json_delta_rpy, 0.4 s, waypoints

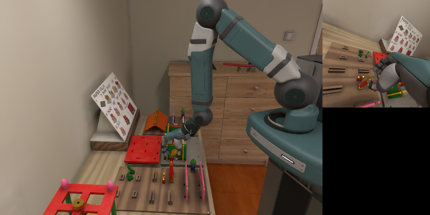R 337 -279 146, 10 8 -99, 52 -85 -1, 34, tips 15 23 124, 21 71 125, 4 71 125. Base. Camera 642 480 745, -30 -86 -42, -94 33 -1

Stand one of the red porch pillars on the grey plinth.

{"arm": {"position": {"x": 1.1, "y": 0.3, "z": -37.8}, "rotation": {"roll": -0.1, "pitch": -0.4, "yaw": 0.0}, "thumb": {"thumb_x": 0.1, "thumb_y": -0.2, "thumb_z": 0.0}, "index": {"index_x": 0.0, "index_y": 0.1, "index_z": 0.0}, "middle": {"middle_x": 0.0, "middle_y": 0.2, "middle_z": 0.1}}}
